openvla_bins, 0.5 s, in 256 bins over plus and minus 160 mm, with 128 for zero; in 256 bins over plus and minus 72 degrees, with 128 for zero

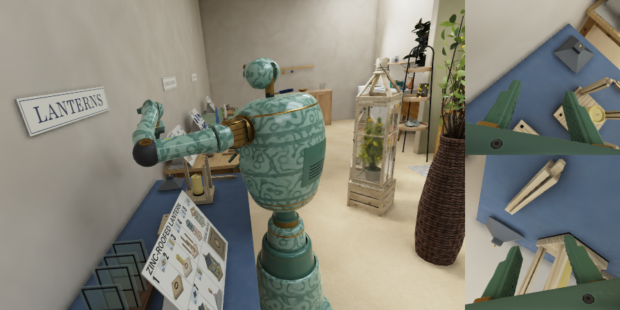R 4 59 1599, -68 73 11, 62 65 -43, 52. L -394 -63 1205, -29 59 75, 82 -26 52, 52. Base. Camera 689, -10 -94 -33

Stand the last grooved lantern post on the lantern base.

142 136 137 109 152 138 121 128 128 128 128 128 128 120 128 128 128
